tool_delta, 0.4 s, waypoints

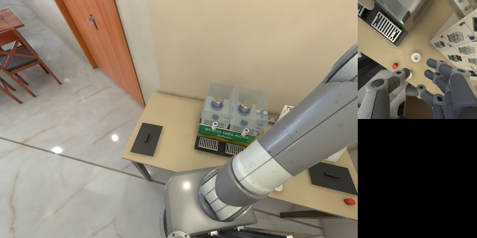R 538 679 303, 5 100 2, 92 -6 39, 35, tips 0 -31 176, 30 31 178, 0 28 178, -30 -16 152. Base. Camera 921, 0 82 57, 100 0 0

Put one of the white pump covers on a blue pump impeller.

R483497649500500499501t500500500i500500500m500500500r500500500 B500500500
